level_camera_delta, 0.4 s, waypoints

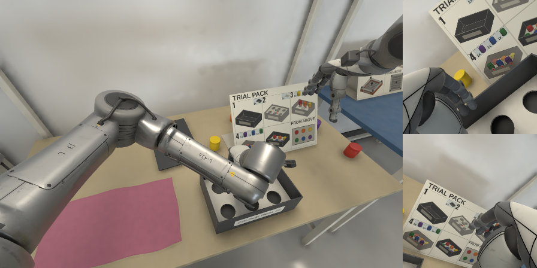R 314 287 417, 0 100 0, -2 0 100, 104, tips 9 -10 133, 25 112 135, 7 113 135, -11 113 131. L 133 540 377, -1 100 2, 22 3 -98, 40, tips 14 -22 134, 26 -78 135, 7 -78 135, -11 -45 68. Base. Head -1 44. Camera 667, 0 69 72, 100 0 0

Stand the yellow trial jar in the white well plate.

R499500500500500500500t500500500i500500500r500500500 L431505624498513499528t498513500i500486500m500485500r500501503 B500500500
